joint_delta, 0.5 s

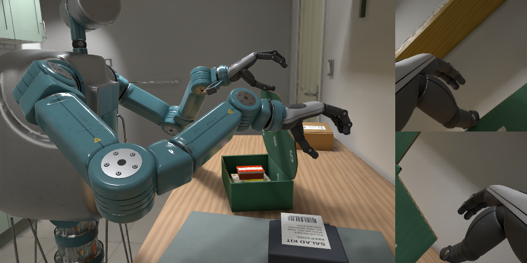R joints 57 47 -45 106 12 -51 54, 662 -246 1056, 64 6 -77, 77 4 64, 67, tips 15 6 124, 21 88 125, 4 88 125. L joints 60 9 -49 108 -21 -57 52, 615 -23 1192, 86 -25 -44, -42 12 -90, 54, tips 15 -14 124, 21 -83 125, 5 -83 125. Torso joints 294. Base. Camera 336 -879 1230, 6 98 -21, 100 -7 -4

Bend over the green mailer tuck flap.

R501498499495500502499501t500500500i500500500m500500500 L407520473574367524549509t501509500i500500500m500500500 B500500500
